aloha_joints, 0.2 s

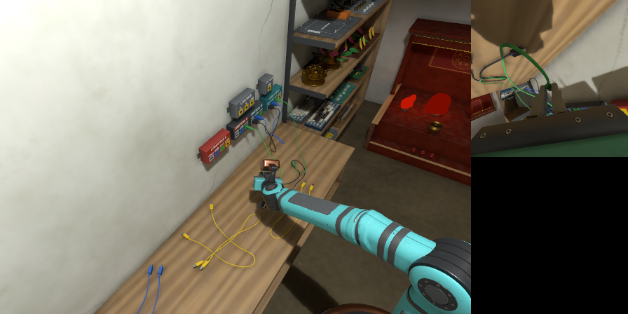R joints 10 -2 121 87 -25 -61, 738 -218 128, 71 -55 -43, 67 71 20, 11. Camera 213 449 1037, 52 -51 -68, -73 -68 -6
[0.181, -0.036, 2.119, 1.521, -0.431, -1.072, 0.10]

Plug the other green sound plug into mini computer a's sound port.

[0.230, -0.093, 2.126, 1.288, -0.212, -0.969, 0.00]
